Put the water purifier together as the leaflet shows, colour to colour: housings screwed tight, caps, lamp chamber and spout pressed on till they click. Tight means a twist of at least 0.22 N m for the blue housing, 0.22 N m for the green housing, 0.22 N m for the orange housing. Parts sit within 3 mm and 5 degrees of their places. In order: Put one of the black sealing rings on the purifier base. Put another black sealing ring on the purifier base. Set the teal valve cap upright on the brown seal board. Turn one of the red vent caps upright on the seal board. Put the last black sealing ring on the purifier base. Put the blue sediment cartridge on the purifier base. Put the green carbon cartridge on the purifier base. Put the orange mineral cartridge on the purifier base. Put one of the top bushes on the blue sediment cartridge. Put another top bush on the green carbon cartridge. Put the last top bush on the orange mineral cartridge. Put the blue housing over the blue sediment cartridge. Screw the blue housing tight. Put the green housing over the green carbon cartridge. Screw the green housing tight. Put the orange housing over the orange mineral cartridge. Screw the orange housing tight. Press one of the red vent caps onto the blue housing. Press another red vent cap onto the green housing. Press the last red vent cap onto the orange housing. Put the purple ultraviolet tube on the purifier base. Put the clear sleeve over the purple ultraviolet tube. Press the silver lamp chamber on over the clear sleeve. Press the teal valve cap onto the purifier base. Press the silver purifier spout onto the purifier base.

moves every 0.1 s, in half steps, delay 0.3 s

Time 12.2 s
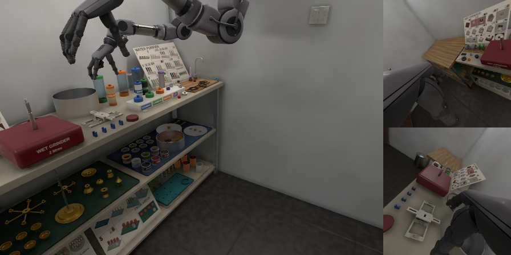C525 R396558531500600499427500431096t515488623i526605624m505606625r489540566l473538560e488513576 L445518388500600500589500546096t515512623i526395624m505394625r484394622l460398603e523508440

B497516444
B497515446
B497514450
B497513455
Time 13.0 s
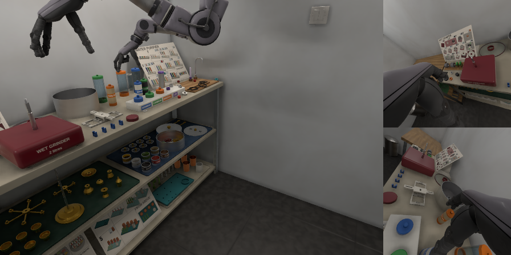C525 R416558564500600499409500458096t515488623i526605624m505606625r489540566l473538560e518513576 L416518412500600500599500514096t515512623i526395624m505394625r484394622l460398603e507508437

B499507474
B499506477
B499505482
B499504486
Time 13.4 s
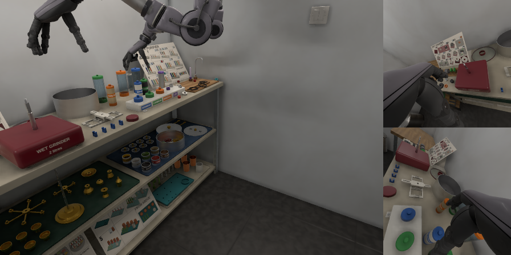C525 R425559572500600499405500468096t515488623i526605624m505606625r489540566l473538560e527513574 L409518421500600500600500504096t515512623i526395624m505394625r484394622l460398603e502508437

B499503490
hold
hold
hold
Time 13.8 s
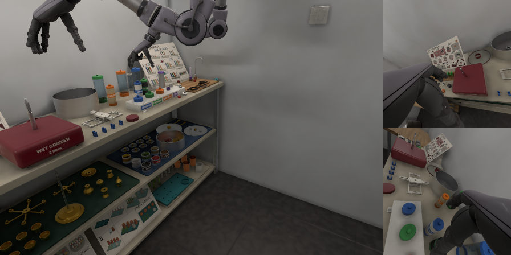C525 R429559576500600499404500473096t515488623i526605624m505606625r489540566l473538560e532513573 L405518427500600500600500498096t515512623i526395624m505394625r484394622l460398603e499508437

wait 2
E496521
E482520
E460518
E434515
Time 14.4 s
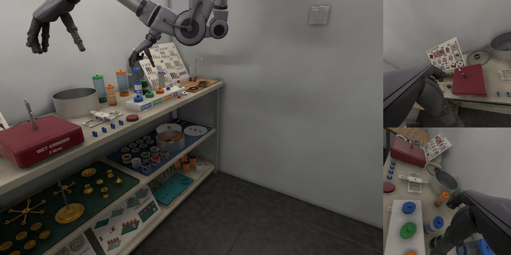C525 R430559577500600500403500474096t515488623i526605624m505606625r489540566l473538560e533513573 L405518428500600500600500498096t515512623i526395624m505394625r484394622l460398603e498508437

E406512
E381508
E360503
E343499
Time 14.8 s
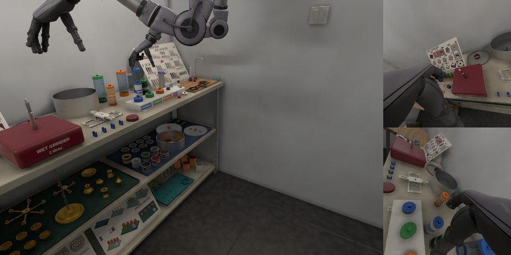C525 R430559577500600500403500474096t515488623i526605624m505606625r489540566l473538560e533513573 L405518428500600500600500498096t515512623i526395624m505394625r484394622l460398603e498508437

E330494
E321489
E320486
E323485
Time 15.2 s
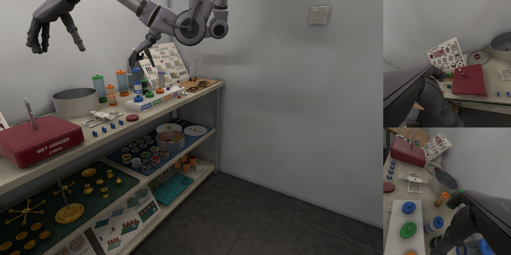C525 R430559577500600500403500474096t515488623i526605624m505606625r489540566l473538560e533513573 L405518428500600500600500498096t515512623i526395624m505394625r484394622l460398603e498508437

E333485
E346486
E364488
E386490
